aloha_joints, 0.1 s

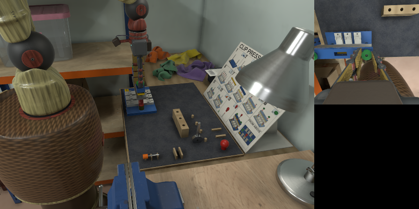R joints -17 -12 33 123 0 36 14, 366 107 125, 0 0 -100, 6 -100 0, 28. Torso joints 251. Camera 309 -720 551, 13 83 -55, 99 -15 0
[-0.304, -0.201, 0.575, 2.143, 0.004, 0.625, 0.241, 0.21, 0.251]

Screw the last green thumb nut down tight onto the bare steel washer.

[-0.303, -0.198, 0.575, 2.140, 0.005, 0.626, 0.283, 0.15, 0.251]
